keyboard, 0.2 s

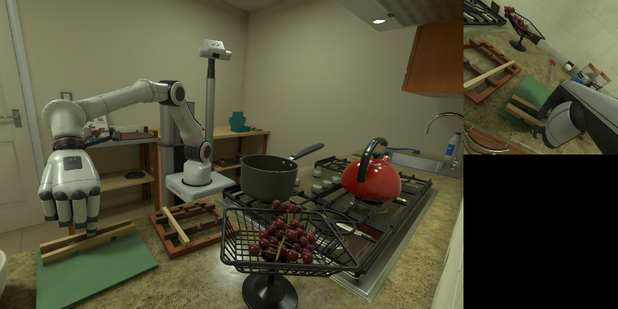R -335 337 476, -1 100 0, 59 0 -81, 4, tips 21 48 176, 22 85 178, 9 62 106, -14 57 94, -30 55 85. Base. Camera 1296, 2 26 96, 100 -6 0

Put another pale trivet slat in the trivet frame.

> d1 f6
